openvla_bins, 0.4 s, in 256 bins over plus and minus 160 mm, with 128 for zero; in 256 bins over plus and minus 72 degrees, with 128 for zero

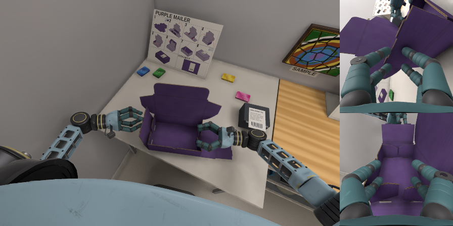R 132 99 647, -97 -4 22, 15 -85 50, 54, tips 19 -35 131, 19 35 131, -19 36 131, -19 -35 131. L -130 27 639, 96 -6 29, -14 78 61, 19, tips 18 17 131, 19 -17 131, -19 -17 131, -19 18 131. Base. Head 13 59. Camera 1515, 0 -52 -85

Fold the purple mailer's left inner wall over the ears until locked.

128 128 128 128 128 128 125 128 128 128 128 128 128 128 128 128 128 128 128 137 142 138 132 129 131 72 129 135 128 128 121 128 128 121 128 128 135 128 128 128 128 128 128
